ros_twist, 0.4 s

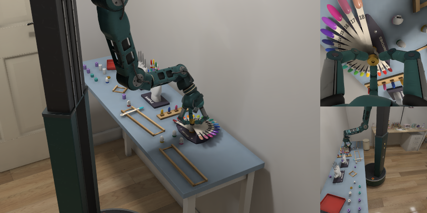R 357 231 835, -1 0 -100, -95 31 1, 27, tips 0 -22 136, 19 11 136, -19 11 136. Base. Camera 444 -1397 1870, -12 85 -50, 99 13 -1

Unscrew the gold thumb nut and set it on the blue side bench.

twist: {linear: {x: 0.000, y: 0.003, z: -0.002}, angular: {x: 0.00, y: -0.02, z: -2.22}}
gripper: {position: 0.028}
thumb: {thumb_x: 0.000, thumb_y: 0.000, thumb_z: 0.000}
index: {index_x: 0.000, index_y: 0.000, index_z: 0.000}
middle: {middle_x: 0.000, middle_y: 0.000, middle_z: 0.000}
cmd_vel: {linear: {x: 0.000, y: 0.000}, angular: {z: 0.000}}
